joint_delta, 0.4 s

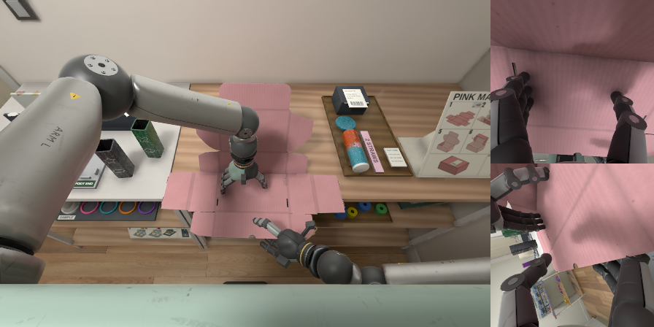R joints 31 58 -108 127 30 -26 -148, 330 -57 888, 54 62 -57, -38 -43 -82, 66, tips 0 -42 145, 23 43 147, 0 42 147, -23 41 147. L joints 88 4 -122 84 -58 1 -100, 494 4 877, 0 0 -100, 0 -100 0, 126, tips 0 73 145, 23 -72 146, 0 -71 146, -23 -72 146. Torso joints 849. Base. Head 0 56. Camera 122 -2 1564, 56 0 -83, 0 -100 0

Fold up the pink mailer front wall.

R573546510595429422547469t500521496i500488499m500489499r500490499 L493502496495509497493498t500499500i500503501m500501501r500502501 T498 B500500500
